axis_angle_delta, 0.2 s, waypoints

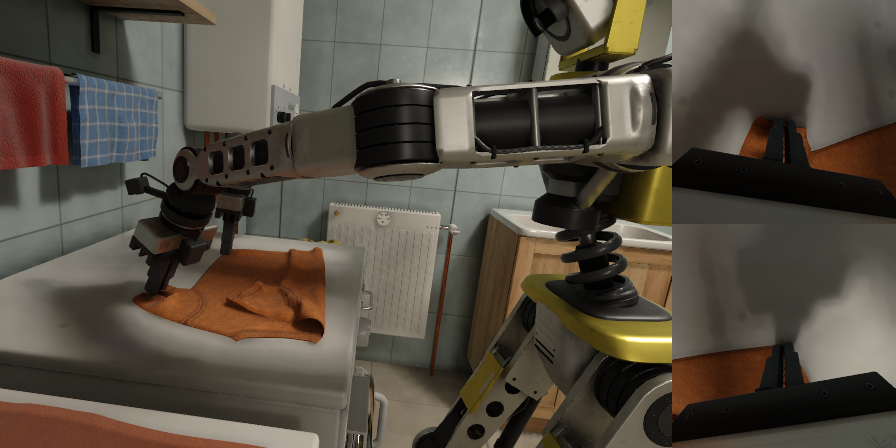R 604 -217 866, 12 0 -99, 5 -100 0, 4. L 658 11 867, 39 -21 -90, -48 -88 0, 4. Base. Camera 412 627 1120, -4 -98 -22, -100 2 8

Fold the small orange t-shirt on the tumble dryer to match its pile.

right position: 0.0 0.3 -0.2; rotation: 0.60 0.77 -0.21 0.2; gripper: 0.6
left position: 0.0 0.0 -0.3; rotation: 0.25 0.96 0.15 0.3; gripper: 0.7
base: 0.0 0.0 0.0
